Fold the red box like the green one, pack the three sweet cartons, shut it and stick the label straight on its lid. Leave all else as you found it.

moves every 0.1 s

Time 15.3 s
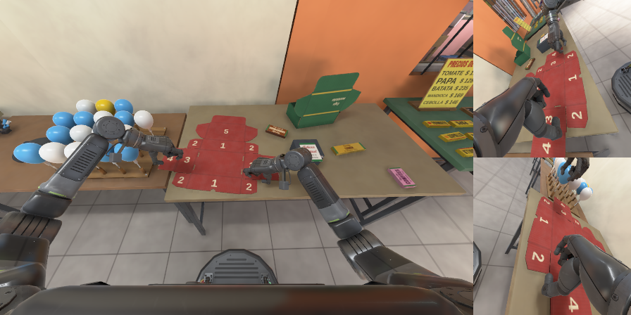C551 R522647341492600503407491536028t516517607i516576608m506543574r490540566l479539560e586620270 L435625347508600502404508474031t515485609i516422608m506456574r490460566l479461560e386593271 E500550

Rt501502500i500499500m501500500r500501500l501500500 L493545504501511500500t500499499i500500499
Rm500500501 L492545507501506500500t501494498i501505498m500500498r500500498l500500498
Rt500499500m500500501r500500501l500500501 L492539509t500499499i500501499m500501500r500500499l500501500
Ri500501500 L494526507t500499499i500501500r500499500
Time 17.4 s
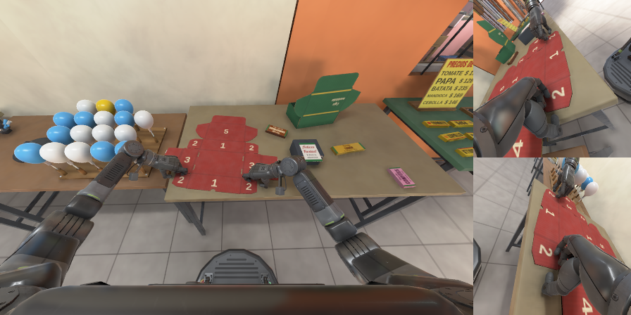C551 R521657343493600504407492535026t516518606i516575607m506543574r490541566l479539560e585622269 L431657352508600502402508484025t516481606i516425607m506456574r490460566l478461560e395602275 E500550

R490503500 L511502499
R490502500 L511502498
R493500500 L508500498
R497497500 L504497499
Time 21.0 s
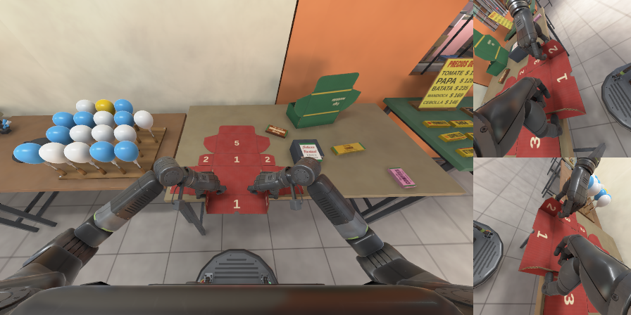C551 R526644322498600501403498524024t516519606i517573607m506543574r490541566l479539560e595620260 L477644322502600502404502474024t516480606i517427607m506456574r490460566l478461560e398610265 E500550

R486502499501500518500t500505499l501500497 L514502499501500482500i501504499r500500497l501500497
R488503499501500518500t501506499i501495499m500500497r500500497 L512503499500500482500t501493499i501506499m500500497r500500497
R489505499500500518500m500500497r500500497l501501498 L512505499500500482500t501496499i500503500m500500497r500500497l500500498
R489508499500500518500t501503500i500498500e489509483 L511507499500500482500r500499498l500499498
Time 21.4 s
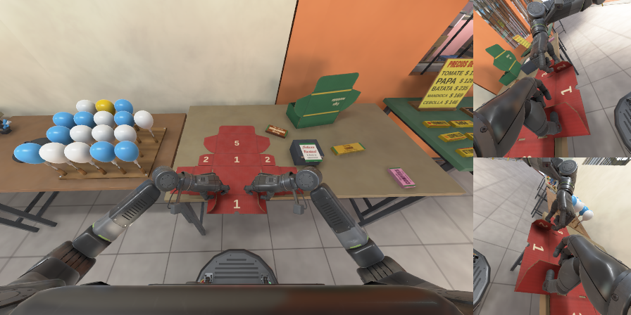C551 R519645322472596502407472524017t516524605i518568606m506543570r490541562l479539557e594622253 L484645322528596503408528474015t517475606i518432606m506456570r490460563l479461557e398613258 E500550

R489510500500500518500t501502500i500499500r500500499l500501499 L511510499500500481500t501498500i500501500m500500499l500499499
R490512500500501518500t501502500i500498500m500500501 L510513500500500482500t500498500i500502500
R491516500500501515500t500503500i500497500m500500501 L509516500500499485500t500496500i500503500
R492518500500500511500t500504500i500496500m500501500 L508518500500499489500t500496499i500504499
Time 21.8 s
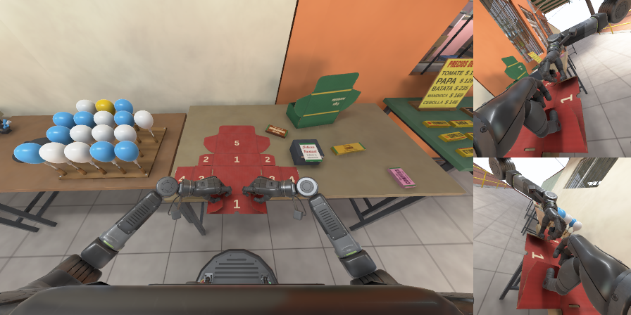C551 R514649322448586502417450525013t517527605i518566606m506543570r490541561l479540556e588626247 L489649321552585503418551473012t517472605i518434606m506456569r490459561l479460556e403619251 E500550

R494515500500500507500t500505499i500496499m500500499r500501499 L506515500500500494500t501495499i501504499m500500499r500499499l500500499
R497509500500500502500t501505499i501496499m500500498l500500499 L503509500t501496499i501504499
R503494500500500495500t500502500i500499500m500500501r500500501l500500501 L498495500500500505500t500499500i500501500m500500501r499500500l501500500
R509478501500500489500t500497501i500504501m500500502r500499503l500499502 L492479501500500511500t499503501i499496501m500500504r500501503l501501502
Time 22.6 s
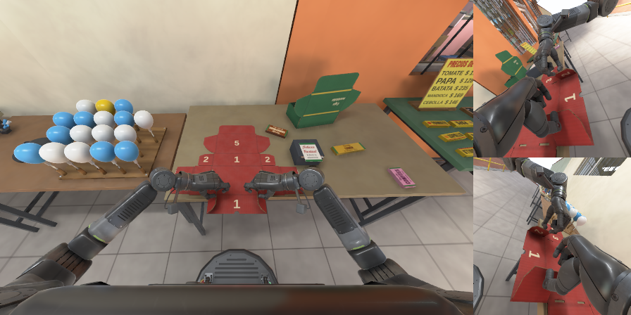C551 R519639322469595502408469525016t517525607i517569608m506543574r491540565l478539559e595621254 L484639322532595503409531473016t517475607i517431608m506456573r490460566l479461559e396611259 E500550

R524480504500500485500t499493500i499506499 L476480503500501516500t499507501i499494500
R530486508499500487500t499496500i499504500e514486517 L471487508500501513500t500504500
R531492522499500491500e509487520 L469492522500500509500
R530496537500499495500t500499500e504488526 L470496537499500505500
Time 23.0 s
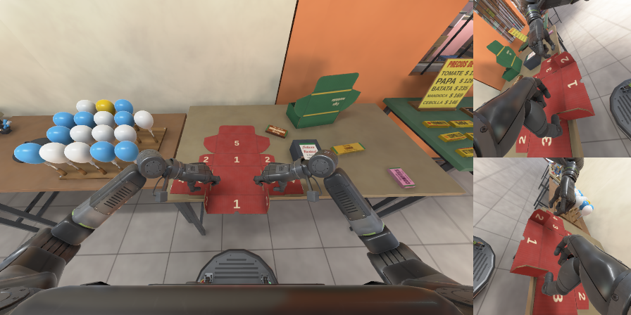C551 R532633327488599502404487525025t516519607i516575608m506543574r491540566l478539559e601615263 L471633326512599503404513473025t516481607i516425608m506456574r490460566l478461560e391604266 E500550

R527501545500499497500 L473501545499500503500
R523506547500500497500 L477505547500500502500
R517512547 L483512547
R513518547 L487518548500500501500
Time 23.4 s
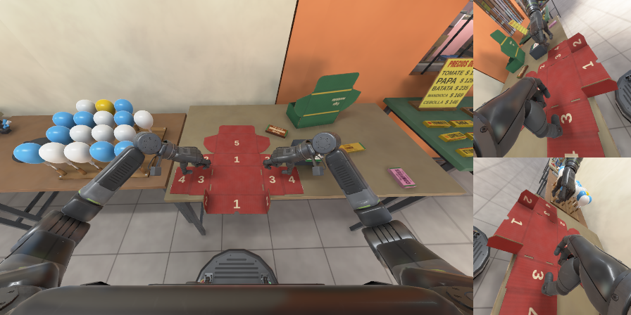C551 R542634347491600502403491525026t516519607i516575608m506543574r491540566l478539559e599610276 L461634346510600502404510473025t517481607i516425608m506456574r490460566l478461560e395601276 E500550

R509522547 L490522547
R509523547 L492523547501500501500
R508524547 L492524547
R507522544 L493522543
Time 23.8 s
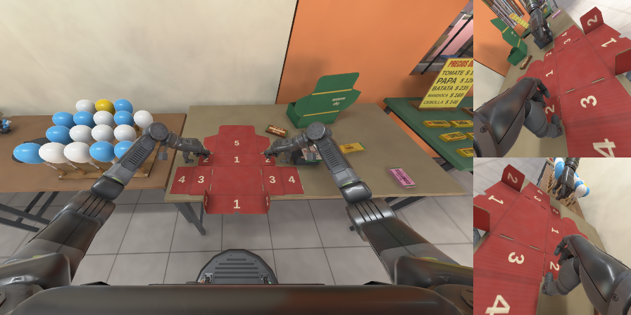C551 R546644367491600501403491525026t516519607i516575608m506543574r491540566l478539559e590605289 L457644366509600502404509474025t517481607i516425608m506456574r490460566l478461560e407600289 E500550

R504514528 L496514527
L498506509
hold
R500501498
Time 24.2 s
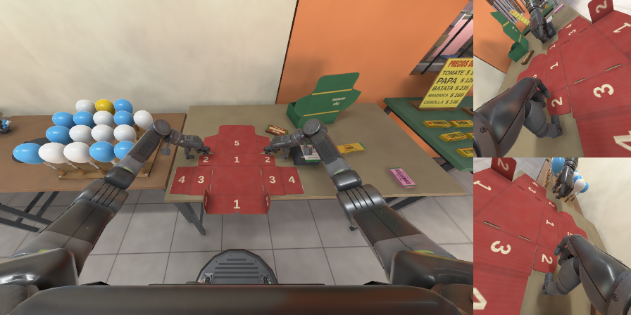C551 R547647374491600502403491525026t516519607i516575608m506543574r491540566l478539559e586602295 L455647373509600502404509474025t517481607i516425608m506456574r490460566l478461560e412598294 E500550

hold
hold
hold
hold
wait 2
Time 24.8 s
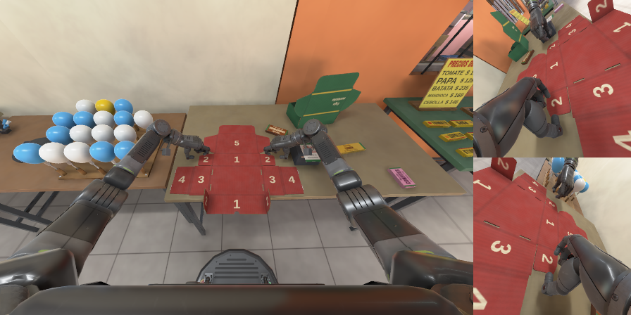C551 R547647374492600502403491525026t516519607i516575608m506543574r491540566l478539559e586602295 L455647373508600502404509473025t517481607i516425608m506456574r490460566l478461560e412598294 E500550

R499516500 L501516500
R499529501 L501529501
R499527501 L501528501
R499515501 L501516501
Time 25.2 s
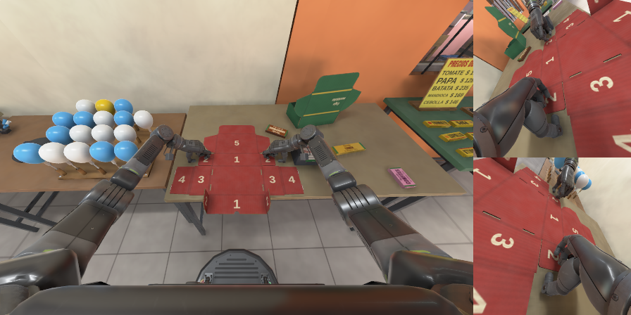C551 R546656375491600502404491525026t516519607i516575608m506543574r491540566l478539559e583603296 L455656374508600502404509473025t517481607i516425608m506456574r490460566l478461560e416600295 E500550

R496507499 L504507499
R493503499 L507503498
R490503499 L510503499t500501500
R491502499 L510502499
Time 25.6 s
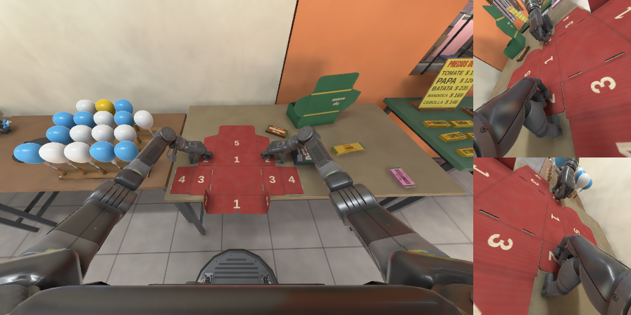C551 R544657375492600502403491525026t516518606i516575608m506543574r491540566l478539559e581603296 L458657374508600503404509473025t516481606i516425608m506456574r490460566l478461560e417600295 E500550

R494499499 L507499499
R496496499 L504496499
R496492499 L504491499t502498500
R495488499t501502499 L505487499
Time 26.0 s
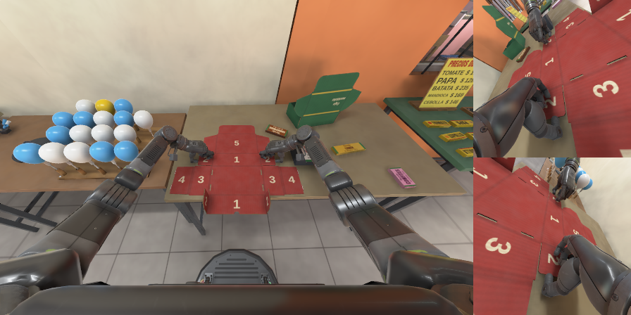C551 R543655375492600502403492525028t516517608i516575608m506543574r491540566l478539559e581603296 L459655374508600502404508473028t516484607i516425608m506456574r490460566l478461560e417600295 E500550

R493485499500500499500t501503498 L508485499500500500500t502497499
R490483499500500498500 L510483499500500502500
R487483499500500495500t501504498 L514483499500500505500t501496498
R483485498500500492500 L517484499500500508500t501495498
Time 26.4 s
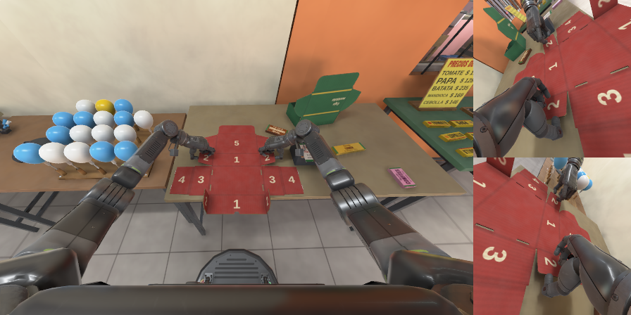C551 R541648375496600502403496525028t516516607i516575608m506543574r491540566l478539559e582602297 L461648374504600503404504473028t516484608i516425608m506456574r490460566l478461560e416598296 E500550

R480487499500500489500t502505498 L521487499500500511500t501495498
R478489499500500488500t502505498 L523489499500500512500t501495498
R477493499500501490500 L524493499500500510500t501495498
R478497499499501494500t502503499 L522497499500500506500t500497499i500501500
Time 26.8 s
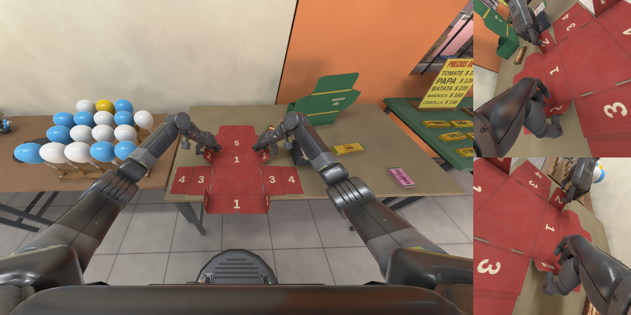C551 R534642376513599503404512525024t516520605i516575608m506543574r491540566l478539559e579600300 L468642375487599503404488473025t517481606i516425608m506456574r490460566l478461560e419595301 E500550

R480505500500500503500t502502499 L521504499500500496500t501499500i500500499
R483512501500500512500t501501501i500498500 L519512500500500486500t499499501i500502500
R484515500499500516500t499500501i501497499 L518516500499500482500t499500501
R486517500499500517500t499501502i501494499m500500497r499500498l500500498 L515518500498500482500t499497501i501506499m500500498r500500498l501499498
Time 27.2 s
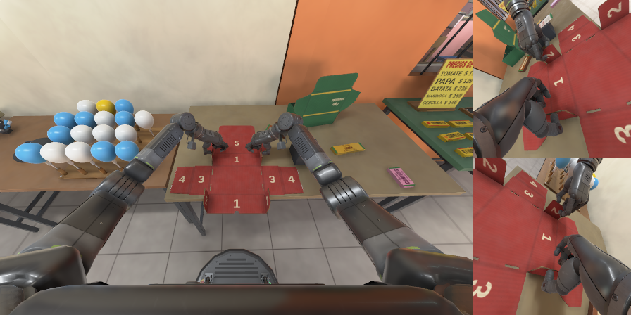C551 R526643376501600502403500525022t517522605i516573608m506543574r491540566l478539559e575602301 L476643375501600502404501474022t517479606i516427608m506456574r490460566l478461560e422598300 E500550

R486505501500500517500t500504500r500500497l501500497 L514507501500500481500t500492499i501509497m500500497r500500497
R487501497500500516500t500505500i501495499m500500497r500500497 L513501498501500481500t501490498i502509497m500500497l501500497
R487504497501500515500t500505499i500496499m500500497r500500497l501501498 L512503497501499481500t501491498i501507498m500500497r500500497l500500498
R488507498501500514500t500503500i500498500r500501498l500501498 L511506498500499481500t500498499i500500501m500500497r500500497l500500498
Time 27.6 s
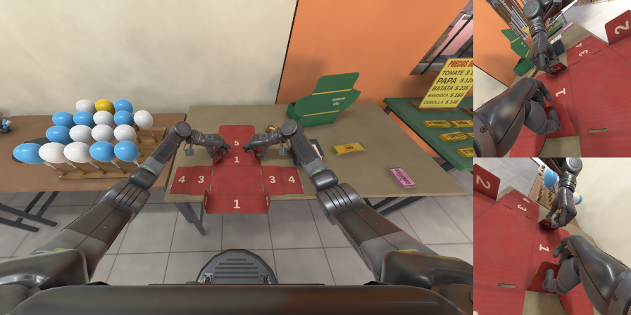C551 R519645375477597502406477525015t517525606i518567606m506543570r490540562l479540556e572605297 L483645374528596503408528473009t517470604i518437605m506456570r490460563l479461557e425603296 E500550

R487512499500500514500t500502500i500499500l500500499 L511510499500500482500t500500501i499500502m500500497r500500497l500500498
R487515499500500514500t500502500i500498500r500501500 L510512499500500483500t501500501i500500501m500500497r500499498l500499498
R489518498500500511500t500503500i500497500 L510516499500500485500t500503502i499498502m500500506r500500504l500500503
R492517499500500507500t501504499i501496499r499500500 L508517499500501489500m500500506
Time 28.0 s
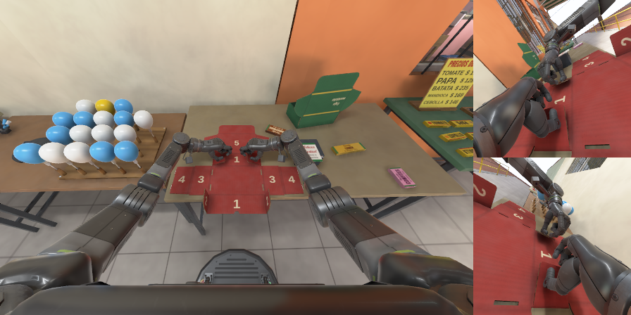C551 R513651374458591502412459525011t517528605i518565606m506543569r490541561l479540555e567607296 L488649374552585503418551473009t517470605i518436606m506457569r490459561l479460555e432605296 E500550

R495513500500500504500t501499501i500502501m500500505r500499505l500499504 L506514499500500494500t500504502m500500506l500500503
Rt500497501i499504501 L503511498t500504501i500498500r500500502l500500502
R502497499500500497500t500496502r500499503 L499500498500501505500i500498500r500500502
R508483499500500492500t500495502i499503501r500500501 L493486499500501511500t499505501i500497500
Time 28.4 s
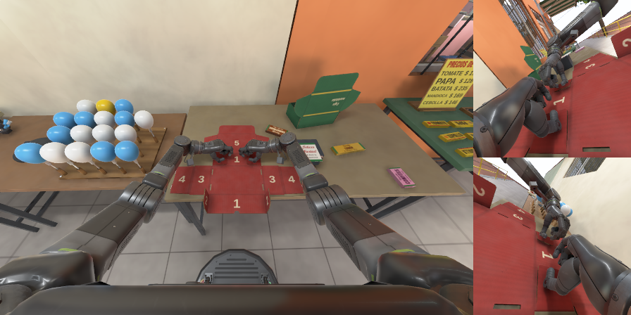C551 R512652375457590502412458525013t517527606i517567607m506543574r490540566l479539559e566607297 L489650375553585503419552474014t517473606i517433608m506457574r490460565l478460559e434605297 E500550

R513472500500500489500t500494501i499504501m500500501 L489474500500500515500t499507501i499497500e472497495
R514469499500500487500t500495500 L487471498500499517500i499497500e473490501
R516471500500500487500t500496499i500504500 L485473499500500518500i499496500
R520473500500500488500t500499499 L481474500500500517500
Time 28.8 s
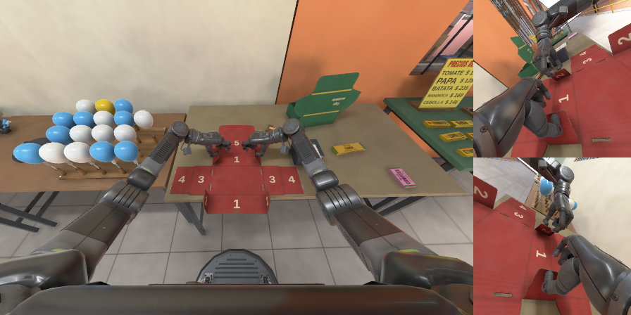C551 R519639375475597502406475525022t517521607i517571608m506543574r490540566l479539559e574605297 L483639375531595503409530473022t517480607i517429608m506457574r490460566l478460559e423601297 E500550

R527480495501500489500t499498500i499504500 L475480495500500515500t500502500i500496500
R531486488502500491500i499503500 L469486488500500512500t500501499
R532492473503500494500 L468492474500500508500
R530496459505500497500 L470496461500500504500
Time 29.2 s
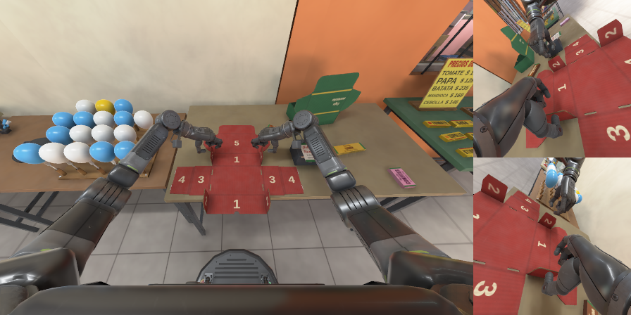C551 R532632370488599505404487524025t516519607i516575608m506543574r490540566l479539559e584605293 L470633369513599503405513473025t517481606i517425608m506457574r490460566l478460559e412598293 E500550

R530498453506500498500 L470498454500500503500
R530499454506500498500 L469499454500501502500
R534505460505500499500 L466506460499501502500
R539513467503500499500 L461513467
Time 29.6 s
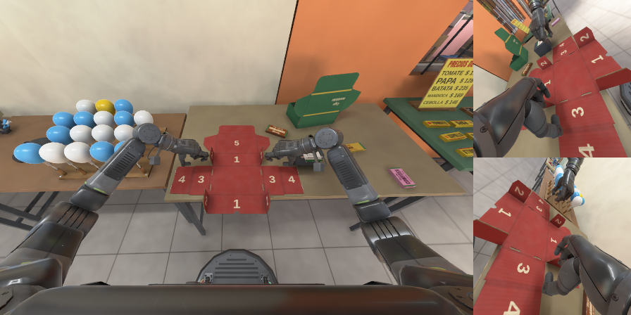C551 R546632352491599514404487524026t516519607i516575608m506543574r490540566l479539559e601610274 L456633351509600503404509473025t517481606i517425608m506457574r490460566l478460559e395600278 E500550

R543521478502500499500 L457521478
R544526488 L456526488500500500500
R545530494 L455530494
R542530496 L458529496
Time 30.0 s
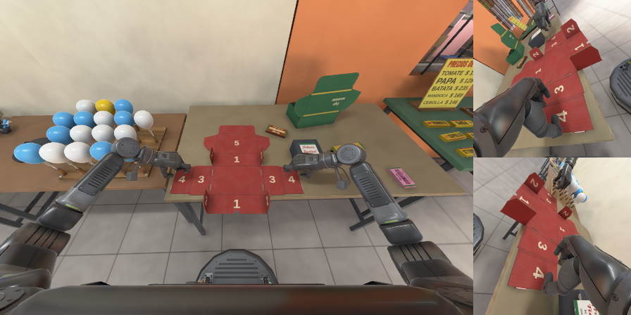C551 R565642345491598516404488524026t516519607i516575608m506543574r490540566l479539559e610609261 L437643344509600503404509473025t517481606i517425608m506457574r490460566l478460559e387599266 E500550

R526519498 L474518498
L490508500
hold
L501501500
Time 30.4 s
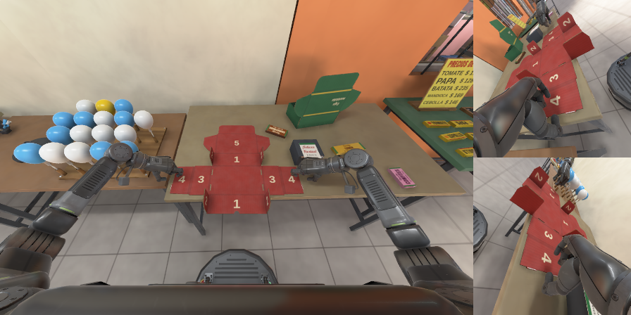C551 R572647345491598516404488523026t516519607i516575608m506543574r490540566l479539559e611609259 L431647343509600503404509473025t517481606i517425608m506457574r490460566l478460559e386599264 E500550

hold
hold
R498516503502500500500 L502516502
R497530505503500500500 L503529504
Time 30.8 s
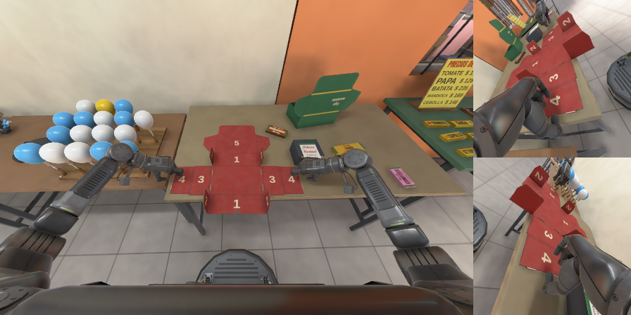C551 R571649346492598517404488523026t516519607i516575608m506543574r490540566l479539559e610609260 L431650344509600503404509473025t517481606i517425608m506457574r490460566l478460559e387600265 E500550

R498528503502499500500 L502528503
R499516502 L501517501
R497507500501500500500 L503508500
R494503499 L507503500
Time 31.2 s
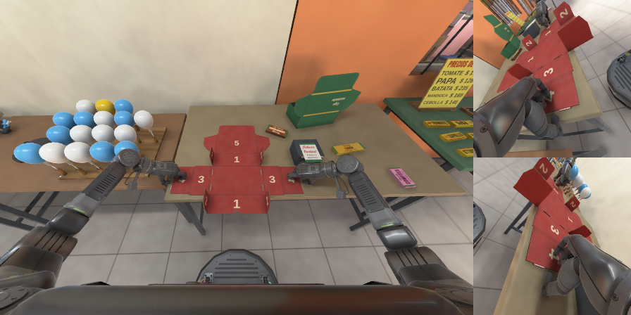C551 R570657347491598519403487522026t516519606i516575608m506543574r490540566l479539559e608612260 L432657345509600503404509473025t516481606i517425608m506457574r490460566l478460559e390603266 E500550

R491503499 L509503500e500500501
R492503500 L509502499
R494499500 L506499499t500501501
R496495499t501500500 L504495499i499500500
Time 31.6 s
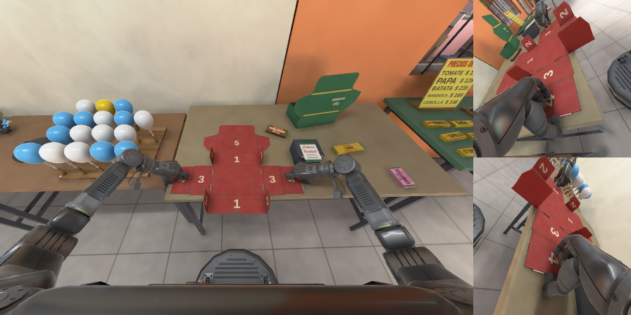C551 R568656347492598519403488523027t516518607i516575608m506543574r490540566l479539559e607612259 L434657344508600502404508473026t516482607i517425608m506457574r490460566l478460559e390602266 E500550

R496490499 L504490500
R495487499 L505486500
R493484500500500500500 L507483500500500501500t501498499
R490482500500501498500t501503498 L510482500500500502500t501497498
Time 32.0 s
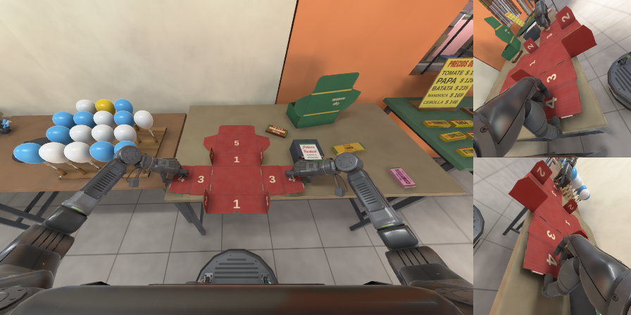C551 R567651346492598520403488523028t516516608i516575608m506543574r490540566l479539559e608611260 L435651344507600502404508473029t515485608i516425608m506457574r490460566l478460559e389601266 E500550

R486482499500501495500 L514482500500499505500t501496497
R482483499500501492500 L518483500500500508500t501495497
R478485499499502489500t502504498 L522485500500500510500
R476488500499503488500t503504498 L524488499500500512500t502495497
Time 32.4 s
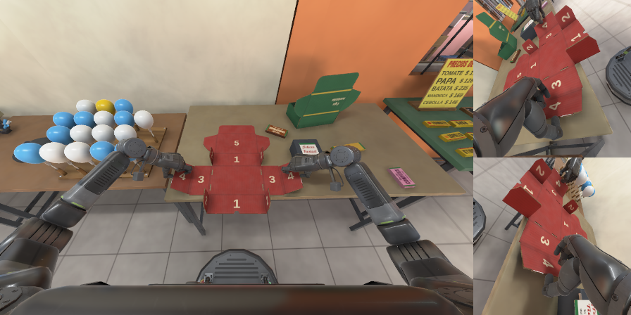C551 R562643347505598520403500524028t515517607i516575608m506543574r490540566l479539559e609609264 L440643345496600503404496473027t516483607i516425608m506457574r490460566l478460559e388598270 E500550

R475492500500502490500t503504498 L526491499500500510500t501495498
R478496499500501494500t503504498 L522495500499500506500
R494503499499500501500 L506503500499499500500
R512510499499500507500t503501500 L488510500500499494500
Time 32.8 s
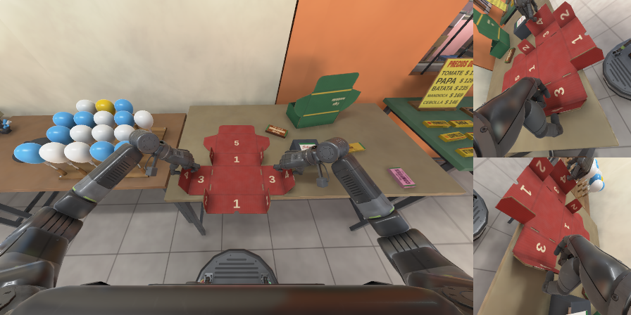C551 R556639347514597520404508526023t517521605i516575608m506543574r490540566l479539559e607609268 L446639345486599502405487473023t517479605i516425608m506457574r490460566l478460559e391598275 E500550

R520515498500499510500t503499500 L480515499500500490500
R521518498500498510500t502499501 L480517499500500489500t500500501
R520518499500498510500t502499501 L480517499500500490500
R519513499500499509500t501499501 L481513499500500491500t501501501
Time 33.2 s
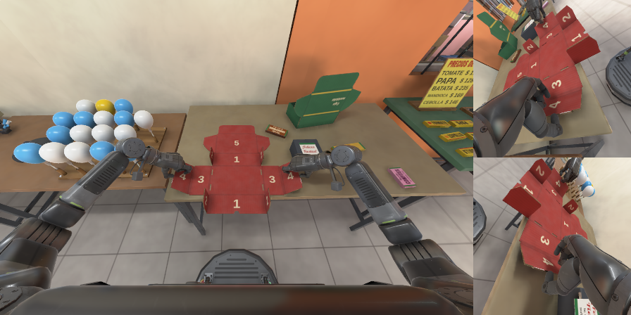C551 R564644347500598520403495523024t517520606i516575608m506543574r490540566l479539559e610609262 L438645344500600502404500473024t517480606i516425608m506457574r490460566l478460559e387598268 E500550

R518497499500500507500t501498501 L482497500500500493500
R515479499500500505500t499498501 L485479500500500495500t499502501
R511468499t498499500 L489467500
R506466500500499501500 L494466499500500499500t499501500
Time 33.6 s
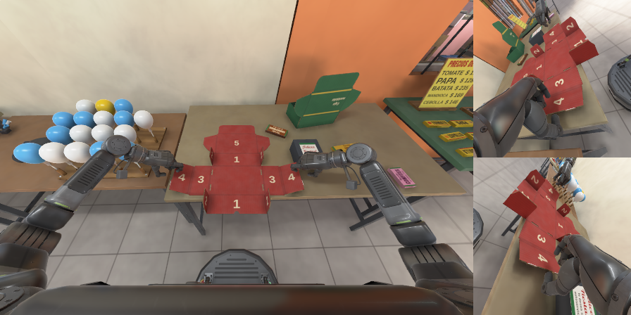C551 R570637346492598520404488523026t517518607i516575608m506543574r490540566l479539559e614606261 L432638344508600502404508473025t517481607i516425608m506457574r490460566l478460559e384595266 E500550

R503479500 L497479500500500499500
R501493500 L499493500
hold
hold
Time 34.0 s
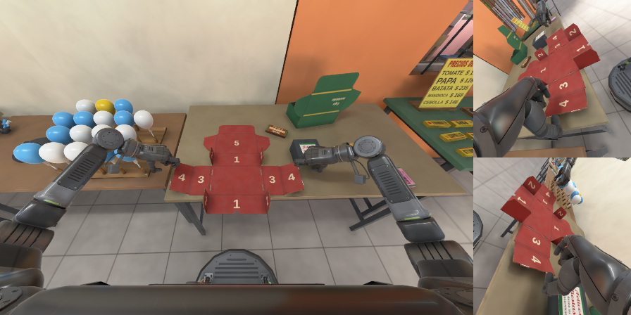C551 R571632346492598520403487522026t516519606i516575608m506543574r490540566l479539559e615604262 L431632344509600502404509473026t517481606i516425608m506457574r490460566l478460559e383593266 E500550

hold
hold
L500502500
L500502501
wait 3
Lt500500502i500499502
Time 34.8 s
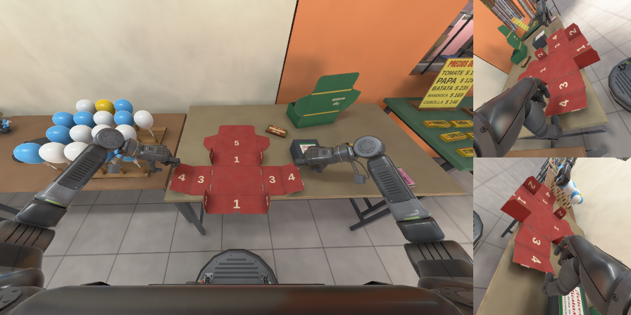C551 R571632346492598520403487522026t516519606i516575608m506543574r490540566l479539559e615604262 L431632344509600502404509473026t517481606i516425608m506457574r490460566l478460559e383594266 E500550

Lt501505508i500493510m499499511r499500503l500501501
Lt501514515i501481516m498489532r499499525l502504513
Lt498524515i503476514m498460547r497474550l499491538
Lt499525508i504482506m498441537r495447550l494458547
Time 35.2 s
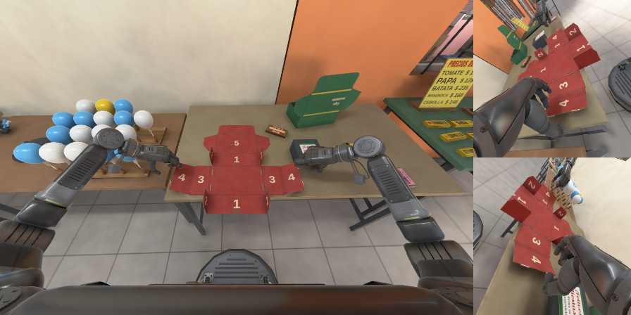C551 R571632346492598520403487522026t516519606i516575608m506543574r490540566l479539559e615604262 L431632344509600502404509473069t516501624i518400625m504433618r488449607l479460588e383594266 E500550

Lt501515502i504493501m500450517r498437527l491437529
Lt499506499i503496499m500475502l495450506
Lt499502499m500491499r502484498l499476494
Lr501494499l500489495
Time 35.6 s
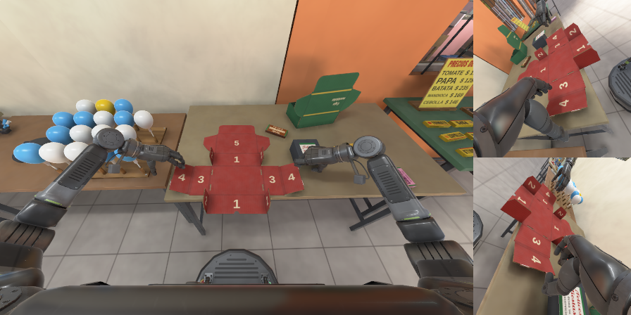C551 R571632346492598520403487522026t516519606i516575608m506543574r490540566l479539559e615604262 L431632344509600502404509473096t516511623i521395624m504395626r487396622l472402606e383594266 E500550

hold
Rt501498504i500503505m500500504r500500501
Rt502491513i500513514m499503520r499499514l501499504
Rt500481517i501523516m498523542r498511539l501501527
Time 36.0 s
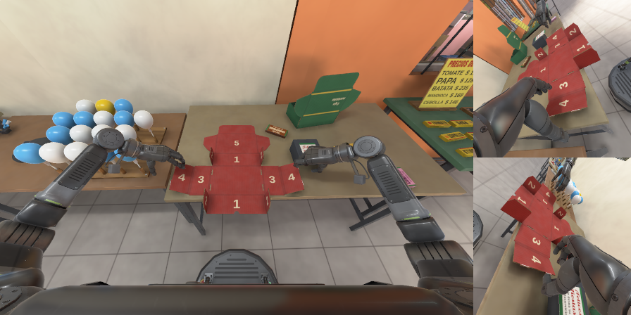C551 R571632346492598520403487522037t518513616i516585619m506544588r490538575l479538562e615604262 L431632344509600502404509473096t516512623i521394624m504394625r488393622l472397603e383594266 E500550

Rt498474512i503525509m498555544r495545553l497525546
Rt498479504i505515502m499552528r498567538l492560538
Rt499490499m500535507r500549515l492561515
Rt499496499i502501500m500517500r501524500l496536498
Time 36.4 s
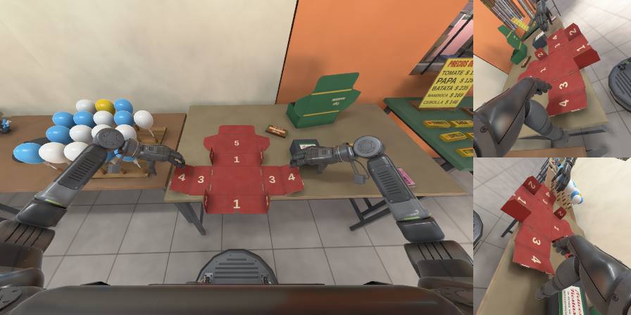C551 R571632346492598520403487522096t516490623i520605624m504599626r488600623l472596606e615604262 L431632344509600502404509473096t515512623i521394624m504394625r488393622l472397603e383594266 E500550

Rr500509498l500512495
Rl501505497
Rt500502501i500497501m500499500r500500499l500503499 Lt500498501i500502501m500503500r500503500l500501500
R501502499500500502500 L499502499501500499500
